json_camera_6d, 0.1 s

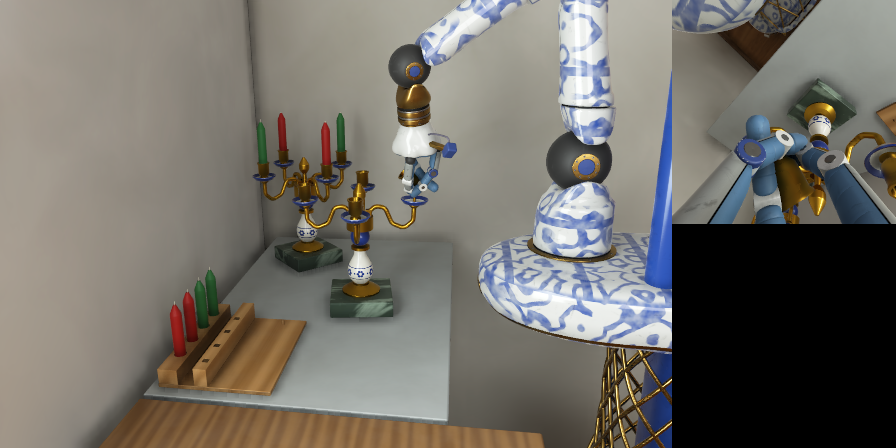R 166 -61 1206, 15 86 50, -99 17 0, 27, tips 0 15 137, -17 16 140, 4 -26 132. Base. Camera 1395, -3 -95 -30
{"arm": {"position": [0.166, -0.061, 1.206], "rotation": [0.080, 0.490, -0.868, -0.986, 0.167, 0.004], "gripper": 0.027, "thumb": [0.000, 0.015, 0.137], "index": [-0.017, 0.016, 0.140], "middle": [0.004, -0.026, 0.132]}, "base": [0.000, 0.000, 0.000]}

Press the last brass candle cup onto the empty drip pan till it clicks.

{"arm": {"position": [0.157, -0.029, 1.186], "rotation": [0.368, 0.396, -0.841, -0.920, 0.283, -0.270], "gripper": 0.063, "thumb": [0.000, 0.033, 0.119], "index": [-0.039, -0.023, 0.096], "middle": [0.036, -0.021, 0.105]}, "base": [0.000, 0.000, 0.000]}
